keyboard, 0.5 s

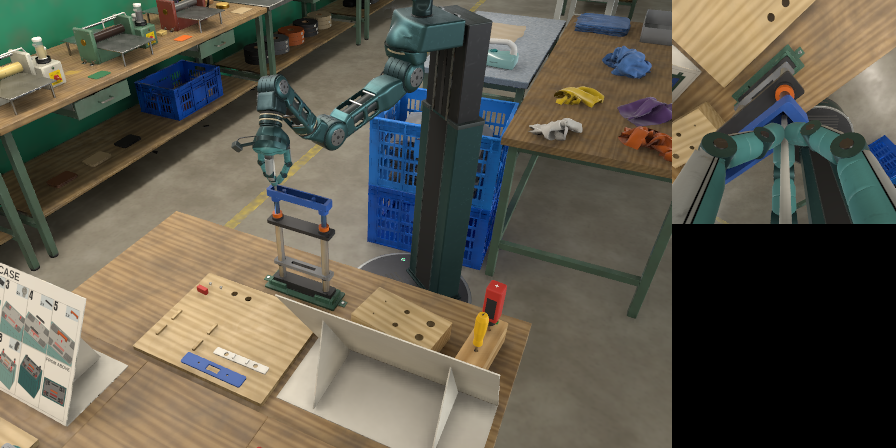R -179 783 1296, 0 100 0, 13 0 99, 1, tips 0 -8 152, 8 5 152, -8 4 153. Base. Camera 1166, -1 59 81, 100 2 0

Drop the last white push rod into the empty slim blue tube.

> f9 x1 thumb 0 -2 1 index 2 1 1 middle -3 2 2
